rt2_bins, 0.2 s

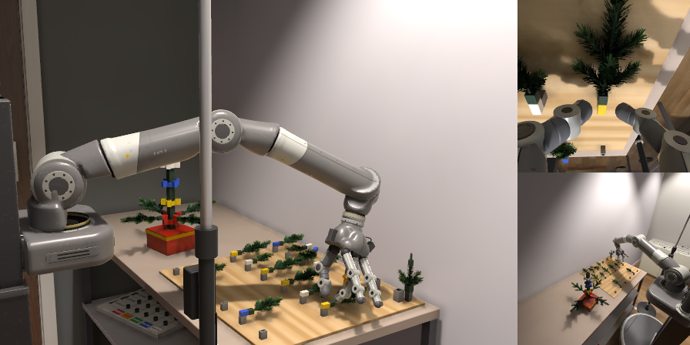R 660 -259 826, -38 -11 -92, 11 -99 8, 26, tips 0 -26 176, 30 125 157, 0 24 178, -30 124 157. Base. Camera -204 -1408 1436, 48 85 -21, 87 -49 1

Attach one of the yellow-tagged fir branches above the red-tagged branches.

0 128 128 118 128 128 126 225 128 131 128 128 128 128 128 124 128 128 128 128 128 128 128
